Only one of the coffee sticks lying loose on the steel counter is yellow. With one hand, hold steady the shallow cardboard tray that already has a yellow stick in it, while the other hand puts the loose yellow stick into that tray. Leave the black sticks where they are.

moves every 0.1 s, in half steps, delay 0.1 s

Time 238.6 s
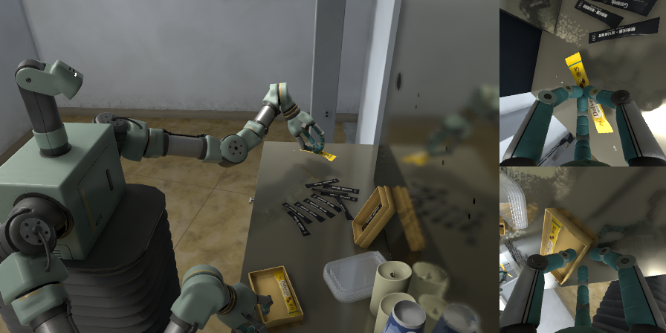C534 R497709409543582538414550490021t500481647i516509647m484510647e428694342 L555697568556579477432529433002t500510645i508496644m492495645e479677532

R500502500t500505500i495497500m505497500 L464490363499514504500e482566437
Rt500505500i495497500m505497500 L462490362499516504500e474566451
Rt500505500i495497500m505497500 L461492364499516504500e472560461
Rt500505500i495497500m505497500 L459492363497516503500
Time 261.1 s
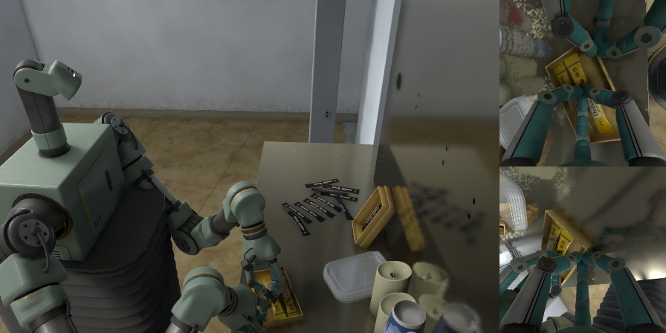C534 R497709409543582539414550490001t500490647i507504646m493503646e428694343 L507708425525588459404516476002t500510645i508496644m492495645e453707477

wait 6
L499496502t500500499i501499500m500501500
L500494500t500506501i506496501m494497501
Lt500512502i511493502m489494502
L501492498t500513501i512493502m488493501
L500492500m491495501
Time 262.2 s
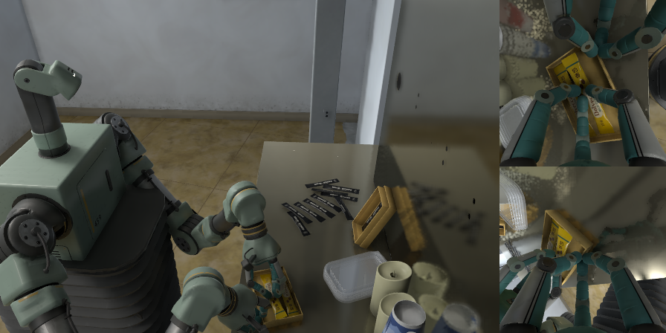C534 R497709409543582539414550490001t500490647i507504646m493503646e428694343 L508708424525588459404516476018t500518647i514491646m486492646e453706477

L503492499t500504500
L502492501
L502492501
hold
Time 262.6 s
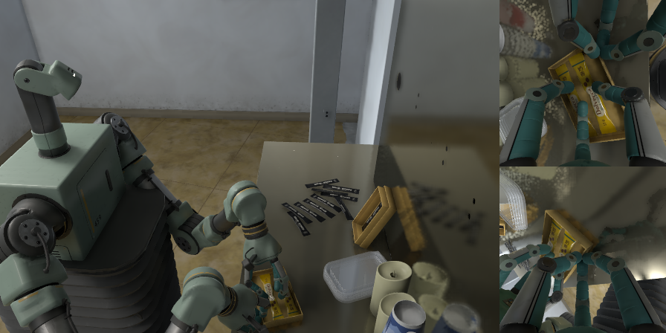C534 R497709409543582539414550490001t500490647i507504646m493503646e428694343 L508707424525588459404516476032t500524647i521488647m479488646e454706477

L499494502
L499494502
L499492502t500503500i503498500m497498500
L499488502
